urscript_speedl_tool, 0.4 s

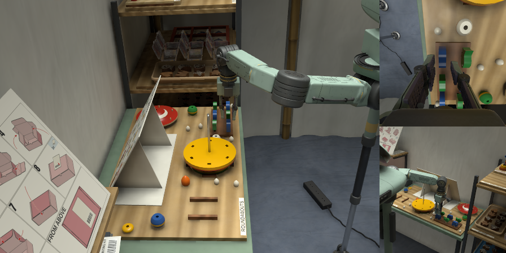R 105 810 1394, -1 100 1, -100 -1 7, 30. Base. Camera 916, -3 53 85, 100 6 0

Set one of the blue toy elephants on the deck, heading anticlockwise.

speedl(in_tool([0.007, -0.002, 0.054, 0.03, 0.01, 0.00]), a=5)
rq_move(191)
set_base([0.000, 0.000, 0.000])
